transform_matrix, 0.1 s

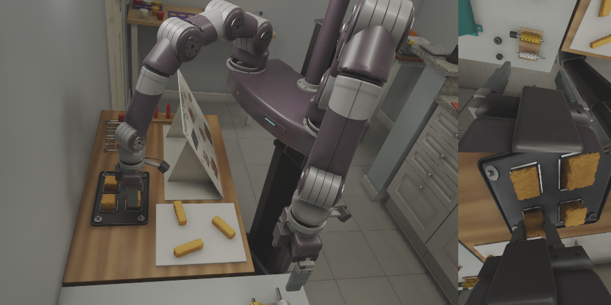R 498 -59 50, -1 0 -100, -40 -92 1, 39. L 344 405 226, -1 0 -100, -40 -92 1, 94. Base. Camera 753 642 822, -51 -61 -61, -83 54 15
right matrix: 0.915 -0.402 -0.015 0.498 -0.402 -0.915 -0.002 -0.059 -0.013 0.008 -1.000 0.050; gripper: 0.039
left matrix: 0.915 -0.403 -0.007 0.344 -0.403 -0.915 -0.003 0.405 -0.005 0.005 -1.000 0.226; gripper: 0.094
base: 0.000 0.000 0.000

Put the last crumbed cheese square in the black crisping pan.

right matrix: 0.916 -0.402 -0.007 0.497 -0.402 -0.916 -0.001 -0.059 -0.006 0.004 -1.000 0.039; gripper: 0.037
